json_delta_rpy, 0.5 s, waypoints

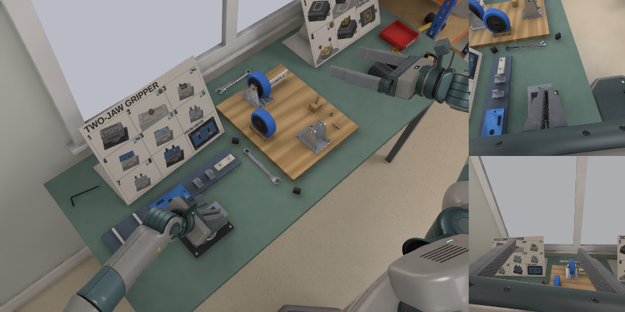R 499 -341 515, 94 17 -30, 10 -97 -24, 128. L 536 32 118, 1 -65 -76, -100 0 0, 7. Base. Camera 173 350 1212, 37 -38 -85, -66 -75 4

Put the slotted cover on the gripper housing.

{"right": {"position": {"x": 0.2, "y": 0.0, "z": -0.1}}, "left": {"position": {"x": 0.6, "y": 0.2, "z": 10.2}, "rotation": {"roll": 0.0, "pitch": 0.1, "yaw": -0.5}, "grip": 0.17}}
